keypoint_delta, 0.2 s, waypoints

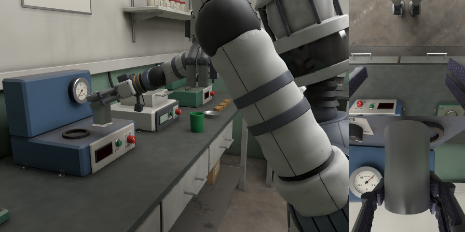R -257 194 1001, -91 35 22, -23 1 -97, 59. L 71 95 682, 0 100 0, -38 0 -93, 120. Camera 418, 0 25 97, 100 1 0

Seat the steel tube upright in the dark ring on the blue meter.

R453496491498498491501497511 L500500500501500500501500500
